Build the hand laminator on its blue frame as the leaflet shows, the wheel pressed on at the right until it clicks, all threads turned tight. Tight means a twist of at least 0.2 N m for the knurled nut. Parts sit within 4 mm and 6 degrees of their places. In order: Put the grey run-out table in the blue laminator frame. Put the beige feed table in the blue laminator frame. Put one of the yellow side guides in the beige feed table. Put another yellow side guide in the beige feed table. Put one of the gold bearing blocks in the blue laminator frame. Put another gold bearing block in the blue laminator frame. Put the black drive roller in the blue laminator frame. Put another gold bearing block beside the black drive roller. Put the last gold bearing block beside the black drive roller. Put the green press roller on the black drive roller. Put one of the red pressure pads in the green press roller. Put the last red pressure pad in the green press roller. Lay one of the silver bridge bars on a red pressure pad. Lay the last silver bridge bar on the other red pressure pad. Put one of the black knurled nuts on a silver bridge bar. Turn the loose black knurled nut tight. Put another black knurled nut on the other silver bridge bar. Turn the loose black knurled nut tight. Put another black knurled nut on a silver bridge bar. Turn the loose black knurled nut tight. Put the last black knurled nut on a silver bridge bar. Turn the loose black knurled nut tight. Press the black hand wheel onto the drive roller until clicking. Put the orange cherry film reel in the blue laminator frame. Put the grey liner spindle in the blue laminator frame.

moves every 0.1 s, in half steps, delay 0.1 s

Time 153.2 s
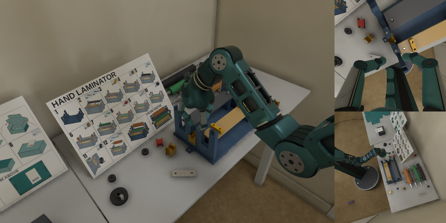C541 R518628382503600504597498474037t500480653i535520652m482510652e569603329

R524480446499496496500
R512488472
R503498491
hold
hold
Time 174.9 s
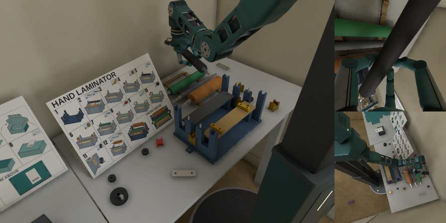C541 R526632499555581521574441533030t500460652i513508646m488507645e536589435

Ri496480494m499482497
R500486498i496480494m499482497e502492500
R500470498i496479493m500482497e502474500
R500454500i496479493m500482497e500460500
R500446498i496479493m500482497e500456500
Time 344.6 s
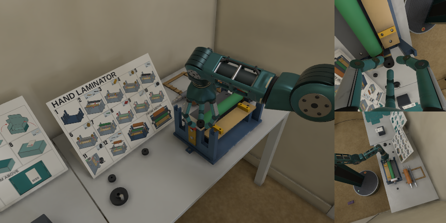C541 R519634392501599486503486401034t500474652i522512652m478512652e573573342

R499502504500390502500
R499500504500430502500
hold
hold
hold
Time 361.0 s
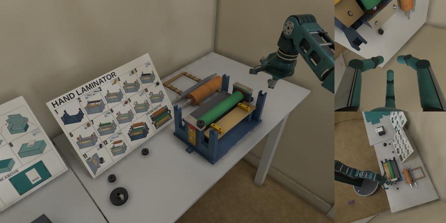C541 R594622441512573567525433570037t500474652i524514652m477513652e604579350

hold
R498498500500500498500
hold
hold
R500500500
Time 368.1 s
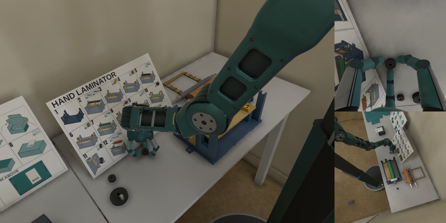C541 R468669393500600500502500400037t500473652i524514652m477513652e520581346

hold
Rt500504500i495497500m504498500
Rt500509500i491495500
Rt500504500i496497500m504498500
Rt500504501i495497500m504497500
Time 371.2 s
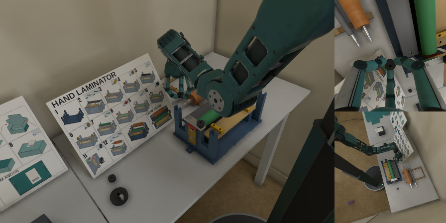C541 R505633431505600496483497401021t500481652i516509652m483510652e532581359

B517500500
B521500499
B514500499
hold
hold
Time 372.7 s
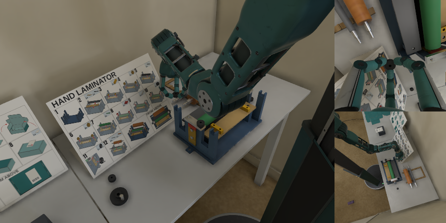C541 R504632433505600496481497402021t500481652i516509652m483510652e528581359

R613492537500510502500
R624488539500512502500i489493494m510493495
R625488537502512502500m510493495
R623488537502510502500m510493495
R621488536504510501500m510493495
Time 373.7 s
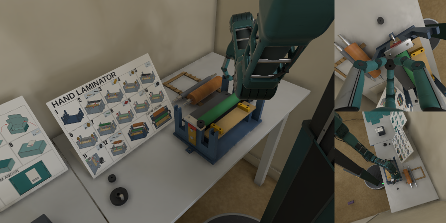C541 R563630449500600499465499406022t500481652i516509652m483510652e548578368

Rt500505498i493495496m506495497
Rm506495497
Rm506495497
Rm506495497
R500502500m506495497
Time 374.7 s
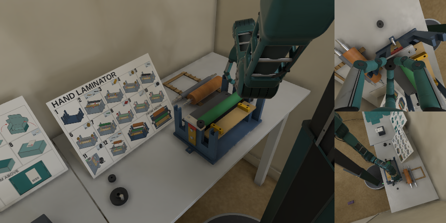C541 R563634450500600499464499407022t500481651i516509652m482510652e548578368

Rt500506498i490494495m508493496
Rt500507497i489493494m510492495
R500502500500508500500m510492495
R498502500500522500500m510492495
R498502498500542500500m510492495
R498502498500562500500m509492495
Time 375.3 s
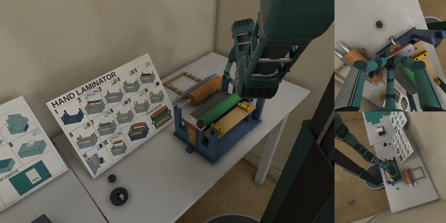C541 R563634450500600500454500411021t500481651i516509651m483510652e547578369

R496502499500580500500m509492495
R494502499500598500500t500508497m509492495
R494502501498610500500m509492495
R496502503497614505500m509492496
R496502503499616508500m508492496
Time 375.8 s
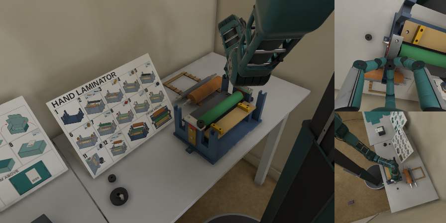C541 R563634449499600500403499475021t500481652i516509651m483510651e545570381

R499502504500616510500m508492496
R499502504502614512500m508492495
R499500504506614511500m508492495
R499500504508614511500m508492495
R499500504507614507500m508492496
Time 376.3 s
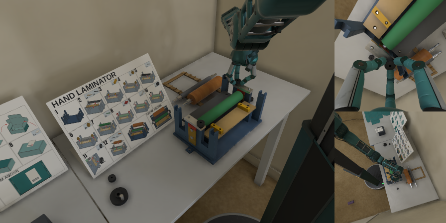C541 R563634449493599509432489572021t500481652i516509651m483510652e550557395

R499500504505614505500m508492495
R501500504503614504500i490493495m508492495
R501500506502616502500i490493495m508492495
R501500506502616502500i490493495m508492495
R503500506502614502500i490493495m508492495
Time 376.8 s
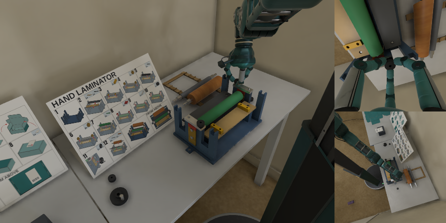C541 R563634450505599514529485595021t500481652i516509651m483510652e555554396

R503500506502614502500i490493495m508492495
R505502503502616502500i490493495m509492495
R505502503502616502500i490493495m509492495
R504500501502614500500i490493495m509492495
R506502501502614500500i490493495m509492495
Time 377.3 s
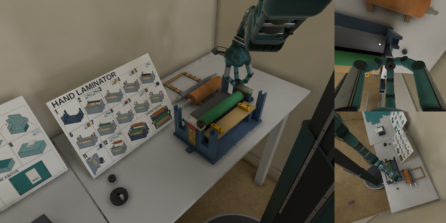C541 R563634450515599503596484521021t500481652i516509652m483510652e557563388

R506502501502616500500i490493495m508492495
R506502499502616500500i490493495m508492495
R504502497502614500500i490493495m509491495
R504502497502614500500i490493495m509491495
R504502497500616500500i490493495m509491495
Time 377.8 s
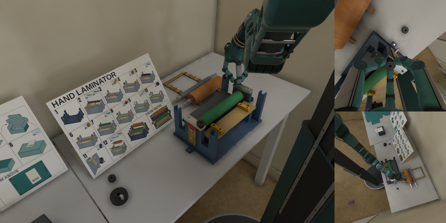C541 R563634450510599488566484427021t500481652i516509652m483510652e554571378

R502502500500616500500i490493494m509491495
R500502500502588498500i490493495m509491495
R500502500502544498500i490493495m509491495
Ri490493494m509491494
Ri489493494m509491494
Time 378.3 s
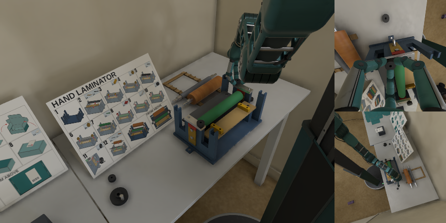C541 R563634450500599485501485401021t500481651i516509652m483510652e552573376

Ri489493494m509491494
R500500500500498500500t500504499i495496498m505495498
R500500500500494500500t500499500i500500501m500500501
R500500500500484500500i501500500m499500500
R500500498500474500500t500498500i501501500m499501500
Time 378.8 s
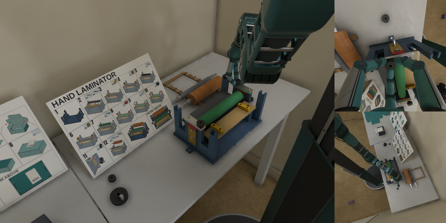C541 R563634450501599485506485401024t500480652i517510653m482511653e552573376

R499500496498448500500t500498500i502501499m498501499
R499500496498412500500t500497500m498501500
R499498496500390500500i502501500m498501500
R502498498500382500500t500499499i502501500
R502498502500382500500
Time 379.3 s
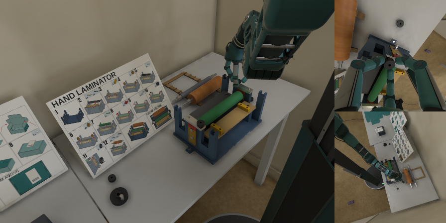C541 R563634449513599490575484436030t500476652i519511652m480512652e555570379

R502498502500382502500
R500498502500380502500
R500500502500380500500t500501500
R500500502500382500500
R500498500498382500500
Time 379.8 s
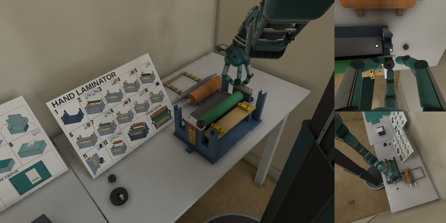C541 R564634450514599507591484539031t500476652i520512652m479512652e557561390

R500498500498382500500
R500498500500382500500t500502500
R498498500500380500500
R498498500500380500500
R498498502500382500500
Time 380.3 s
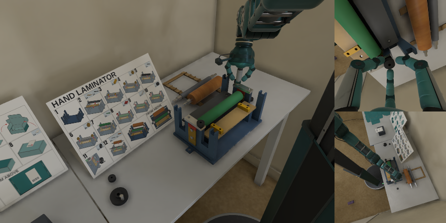C541 R563634450500599516506484599030t500476652i520512652m479512652e554554396

R498500500500382498500
R500500500500382498500
R498500500500380498500t500502499
R498500500500380500500t500501499
R498500498500382500500
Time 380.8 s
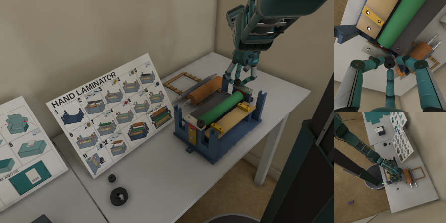C541 R563634450486599507414484549030t500477652i520512652m479512652e549562390

R500500498502382500500
R500500498502382500500
R500500498500382498500
R500500498500382498500
R500500500502382500500
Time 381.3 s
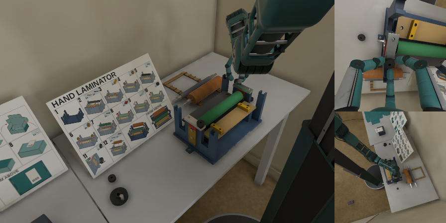C541 R563634449488599491417484446030t500477651i520512652m479512652e548571380

R500500502502382502500
R503500504502408500500
R504500501502454500500t500500501i501501500
Rt500499501m499500500
Rt500498501
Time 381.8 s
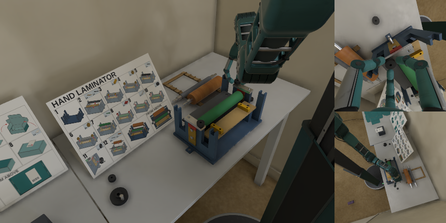C541 R563634450495599486467485407031t500477652i521512652m479512652e550573376

R500500500
R500500500498504500500t500504500i496498500m504498500
R500500498498506500500
R500500498500514500500
R499500496500526500500t500501500
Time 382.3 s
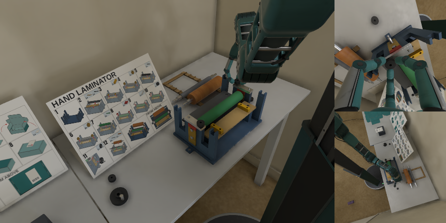C541 R563634450494599486462485409025t500480652i518510652m482511652e550573377

R497500496500554500500t500503499i495497498m505497498
R497500496500588500500t500507497i491495496m509495496
R497500496500610500500t500509496i490494495m510494495
R497500496498618500500t500510496
R498498498498620500500
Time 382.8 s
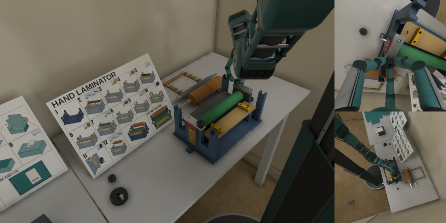C541 R563634450485599495408484464022t500479652i516509652m484509652e548570380

R498498498498620498500
R496498499498620498500
R496498501498618500500
R496498501498618502500
R496498501500620502500
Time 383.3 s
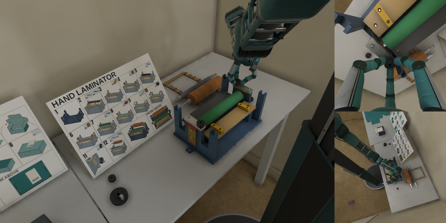C541 R563634450489599511427485566022t500480652i516509652m484509651e550561391

R496498503500620500500
R498498502498618502500
R498498502500618502500
R498498502500620502500
R498498502501620504500
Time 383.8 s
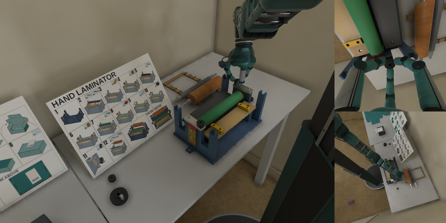C541 R563634450505599514526485595022t500480652i516509652m484509651e554554396

R501498504503620504500i492494496m508494496
R500498502502620502500i492494496m508494496
R500498502502620502500i492493496m507494496
R500498502502620502500t500510496i491493495m507494496
R502498502502620502500i491493495m507494496
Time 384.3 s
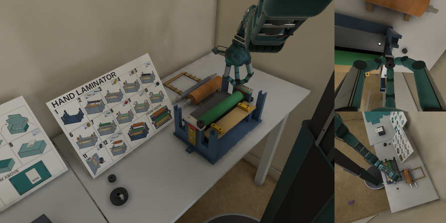C541 R563634449516599502597484519022t500480652i517510652m484509652e557562388

R502498502502620500500i491493495m507494496
R502498500502620500500i492493495m507494496
R502498500504620499500i492493496m507494497
R502498498504620499500i492493496m507494497
R502498500502620500500i492493496m507494497
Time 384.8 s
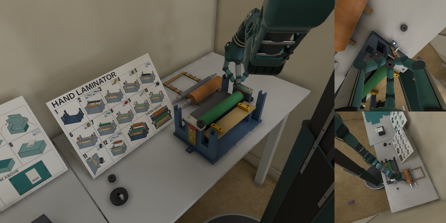C541 R563634449509599487560484421022t500480652i517510652m484509652e554571378

R502500500502618500500i492493495m507494496
R500500502502592498500i492492495m507494496
R500498502502546498500i492492496m507494496
Ri492492496m507494496
Ri492492496m507494496
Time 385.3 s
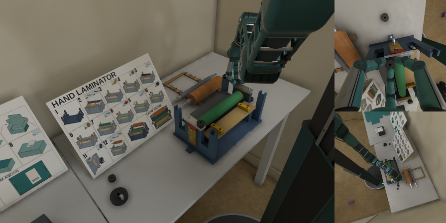C541 R563634450500599485501485401022t500480652i517510652m484509652e551573376

Ri492492495m507494496
Ri492492495m507494496
Ri492492495m507494496
Ri492492495m507494496
R500496502i492492495m507494496
Ri492492495m507494496
Ri492492495m507494496
Ri492492495m508494496
Rt500507497i494494497m506495497
R500496502500496500500t500502499i498498499m502498499
R500496500500492500500t500499500i501500500m499500500
R500496500500480500500t500499500i501501500m499501500
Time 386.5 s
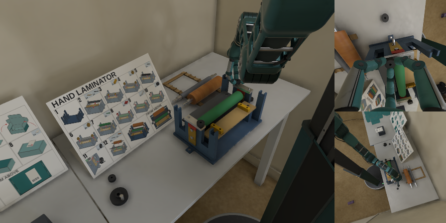C541 R563633450501599484503484401023t500480652i517510653m483510652e551573376

R500498498500464500500t500498500i501501500m499501500
R499500496500430500500t500497500i502501500m498501500
R501502494500398500500t500496500i503502500m497502500
R501502496500384500500
R500500500500380500500
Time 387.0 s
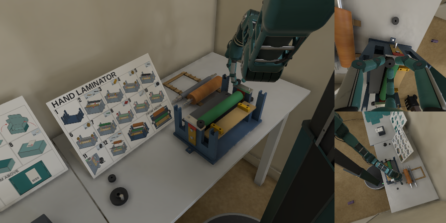C541 R563633449510599488559484421030t500476652i520512653m480511653e554571378

R500500502498382502500
R500500502498382502500m499501500
R500498502500382500500
R500498500500382500500
R500500500500380500500i501500500
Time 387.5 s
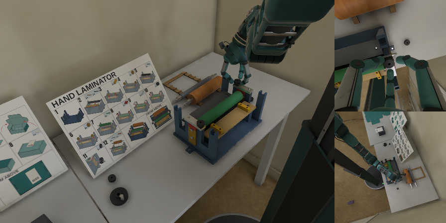C541 R564633450516599503597484517033t500475652i521512653m479512653e557562389

R500500500498380500500
R500500500498382500500
R498498502500382500500
R498498500500382500500
R498498500498382500500
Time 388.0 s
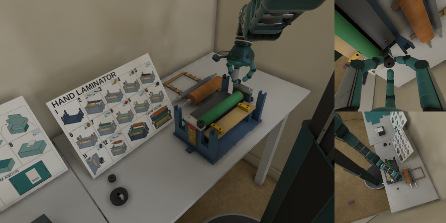C541 R563633450504599515528484595034t500475652i522513653m478512653e554554396

R498500500498380500500
R498500500500380498500
R498500498502382498500
R498500498500382500500
R500500498500382500500
